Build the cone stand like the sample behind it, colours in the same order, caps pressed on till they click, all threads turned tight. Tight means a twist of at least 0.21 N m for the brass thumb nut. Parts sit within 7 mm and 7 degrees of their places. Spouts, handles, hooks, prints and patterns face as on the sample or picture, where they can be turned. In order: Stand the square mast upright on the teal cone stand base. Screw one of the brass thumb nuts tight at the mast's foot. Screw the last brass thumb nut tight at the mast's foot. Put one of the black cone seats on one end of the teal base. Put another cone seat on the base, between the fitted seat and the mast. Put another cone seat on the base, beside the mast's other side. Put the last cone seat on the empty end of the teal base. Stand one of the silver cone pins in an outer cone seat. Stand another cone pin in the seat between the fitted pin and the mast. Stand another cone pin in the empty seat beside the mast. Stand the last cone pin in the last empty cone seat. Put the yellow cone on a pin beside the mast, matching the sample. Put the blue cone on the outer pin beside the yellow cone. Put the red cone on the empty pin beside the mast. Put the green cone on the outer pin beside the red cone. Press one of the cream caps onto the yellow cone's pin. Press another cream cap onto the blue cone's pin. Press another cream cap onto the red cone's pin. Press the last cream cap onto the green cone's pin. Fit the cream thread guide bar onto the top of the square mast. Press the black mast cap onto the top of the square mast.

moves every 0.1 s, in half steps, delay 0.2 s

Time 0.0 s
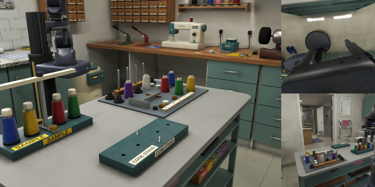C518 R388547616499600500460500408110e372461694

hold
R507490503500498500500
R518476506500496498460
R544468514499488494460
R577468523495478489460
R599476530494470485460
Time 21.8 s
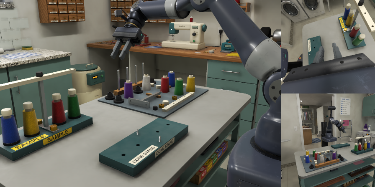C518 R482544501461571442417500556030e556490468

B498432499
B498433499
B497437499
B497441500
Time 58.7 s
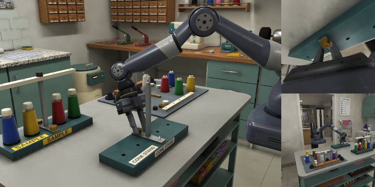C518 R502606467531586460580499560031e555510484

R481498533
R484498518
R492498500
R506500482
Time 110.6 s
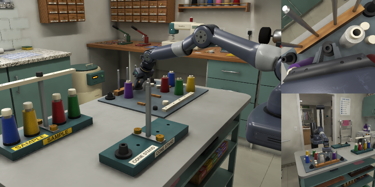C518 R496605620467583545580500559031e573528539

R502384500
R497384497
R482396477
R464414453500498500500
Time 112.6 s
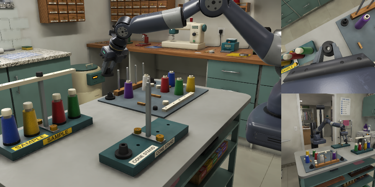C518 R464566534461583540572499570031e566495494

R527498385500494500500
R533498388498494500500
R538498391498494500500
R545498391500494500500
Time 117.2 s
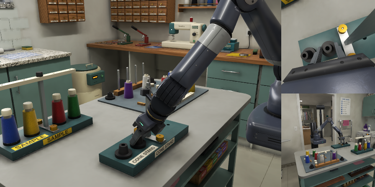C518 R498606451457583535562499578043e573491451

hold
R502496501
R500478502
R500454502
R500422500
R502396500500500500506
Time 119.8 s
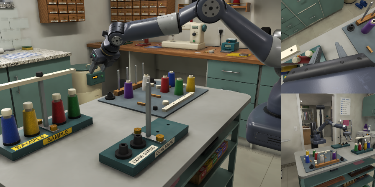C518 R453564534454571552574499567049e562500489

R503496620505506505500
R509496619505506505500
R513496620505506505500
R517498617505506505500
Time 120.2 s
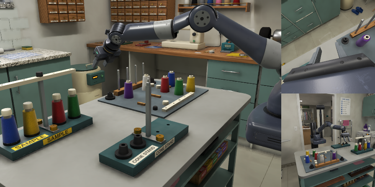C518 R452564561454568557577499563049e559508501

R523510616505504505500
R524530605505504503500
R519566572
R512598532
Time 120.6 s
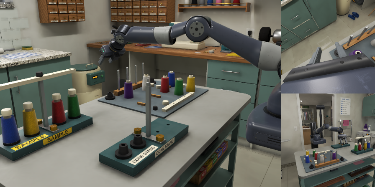C518 R456566586454564561580499561049e559518513

R506608509500500502500
R504606501
R502592500
R501574498
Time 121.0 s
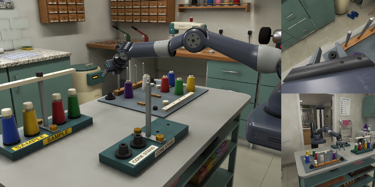C518 R458590594454564562580500560049e558532519

R501550498
R502530500
R504514499
hold
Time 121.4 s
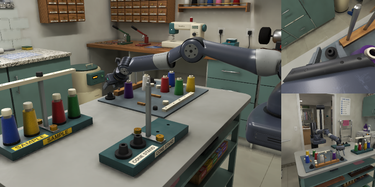C518 R458602593454564562580500560049e557539519

hold
hold
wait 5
R502508500
R502518500500500502500
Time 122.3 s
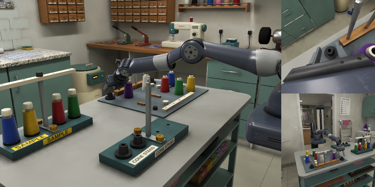C518 R458603593454564562580500560049e557540520

R502528500
R502530500
R502526500
R502514500
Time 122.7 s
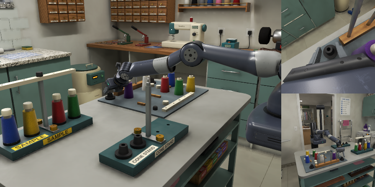C518 R458608593454563562580500560049e557543520

R502504500
R502500500
hold
R504498499
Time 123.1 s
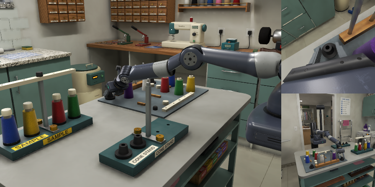C518 R458612593454563562580500560049e557547520

R504496499500500500460
R502496500502500500460
R502498500500500500460
R502500500500500500462
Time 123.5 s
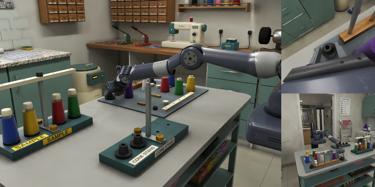C518 R458611593454563562580500560043e557547520

hold
hold
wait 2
R504486499
R508476498
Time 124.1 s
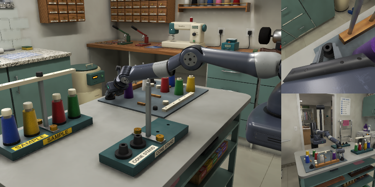C518 R458612593454563562580499560031e557547520

R522466491
R541464482
R557466470
R565474460
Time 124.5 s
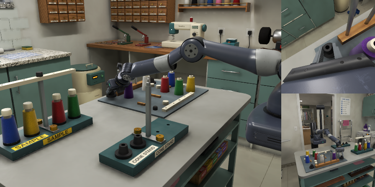C518 R462606591454563562580500560031e558533519

R572480448
R583482440
R589486430
R591488422
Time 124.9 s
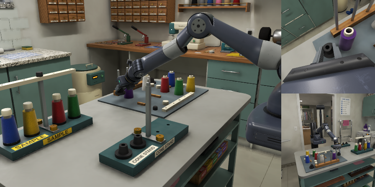C518 R475601582453563562580500560031e562515516

R589488416
R584488411
R577490408
R571490406
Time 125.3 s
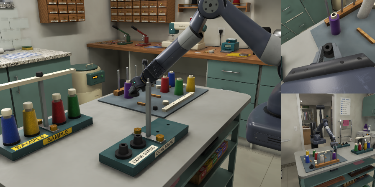C518 R494598564453563562580500560031e569497508

R563488399
R555486393
R547488391
R540488390
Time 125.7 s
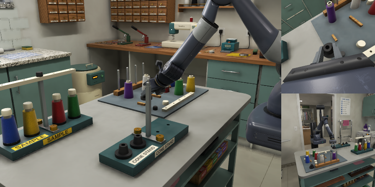C518 R509595542453563562580500560031e575485497

R533488386
R525488385
R518490383
R512492384
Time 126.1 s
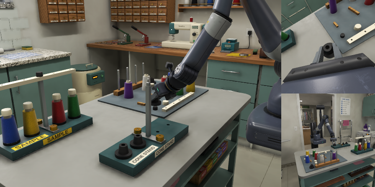C518 R516593517453563562580500560031e579479482

R505496382
R500502387
R496512402
R495522425
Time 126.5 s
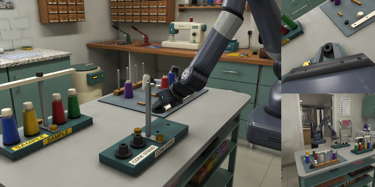C518 R518591492453563562580500560031e581478466

R496528456
R497530478
R499524494
R500514500
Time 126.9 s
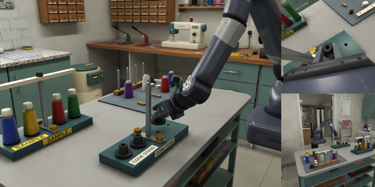C518 R517597478454563563580499560031e579483455

R500506502
hold
hold
hold
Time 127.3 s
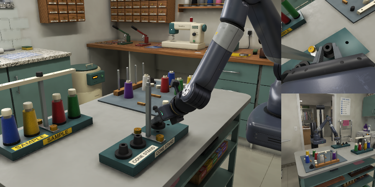C518 R517600477453563562580500560031e576486453

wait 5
R500512502
R500524502
R502526501
R502520500
R502510500
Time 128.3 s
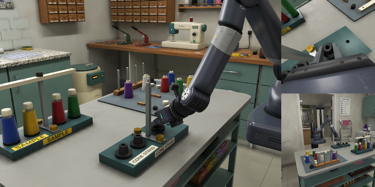C518 R516604477453563562580500560031e574489453

hold
R502500501
hold
R502500501500500500512
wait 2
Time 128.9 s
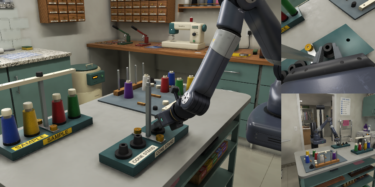C518 R516605477453563562580500560031e573490452

hold
hold
hold
R500488502
R500478502
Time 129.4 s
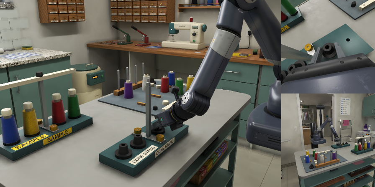C518 R517605477453563562580499560043e573490452

R502472501
R503474503
R504476507
R505480511
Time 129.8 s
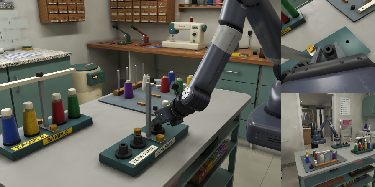C518 R516601477453563562580499560043e575487453

R506482515
R506486517
R506486519500498500500
R508484525
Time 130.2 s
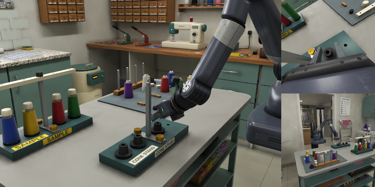C518 R517596480453563562580499560043e578483456

R509480539
R509476557500498498500
R510474578498496499500
R511474594498496499500
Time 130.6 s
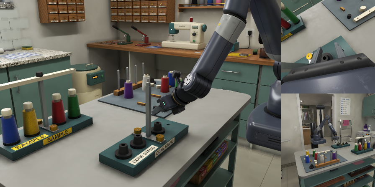C518 R519593487453563562579499561043e580480460

R508474607498496499500
R503474612498496499500
R500476613498494499500
R496476614498494499500
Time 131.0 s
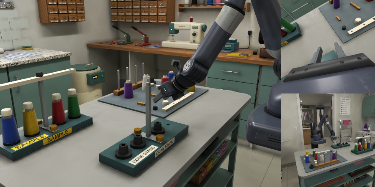C518 R520588508452565559577499564043e586474473

R488474616498494499500
R481476613498492499500
R474476611498492499500
R469476606497494497500
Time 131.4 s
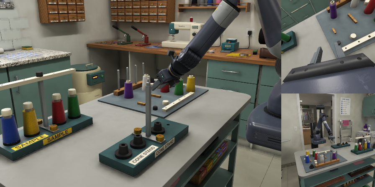C518 R518583533450567555574500568043e591472488

R468478592497494497500
R467478579500494498500
R468482567500494500500
R470486556500496498500
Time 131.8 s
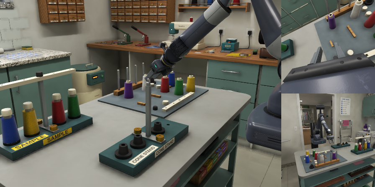C518 R512578555449570550570500571043e592473499

R471484552500496498500
R469484552500496498500
R459484561498496499500
R449482571498494499500
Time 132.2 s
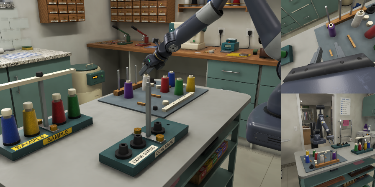C518 R504575570448571548568499574043e589478508

R436478578498494499500
R430478580500494498500
R431484574500494498500
R434488569500496498500
